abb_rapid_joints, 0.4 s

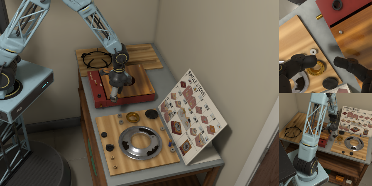R joints -32 28 3 121 -1 32 -59, 508 314 119, -1 1 -100, -9 100 1, 33, tips 0 -29 158, 30 123 158, 0 27 159, -30 122 160. Torso joints 483. Base. Camera 999 -851 1247, -23 72 -65, 93 37 8
MoveAbsJ [-32.5,27.5,2.7,120.8,-1.2,31.7,-59.1], vmax, fine, tool0;
g_MoveTo 33.4;
Set_thumb [0.0,-29.4,157.7];
Set_index [30.3,123.1,158.5];
Set_middle [0.0,27.3,159.5];
Set_ring [-30.3,121.8,159.6];
Set_torso [482.6];
Set_base [0.0,0.0,0.0];

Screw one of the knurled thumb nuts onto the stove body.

MoveAbsJ [-33.4,28.3,-1.4,120.7,2.4,30.6,-48.2], vmax, fine, tool0;
g_MoveTo 34.0;
Set_thumb [0.0,-29.6,157.4];
Set_index [30.3,125.1,157.1];
Set_middle [0.0,27.8,159.7];
Set_ring [-30.3,124.9,156.7];
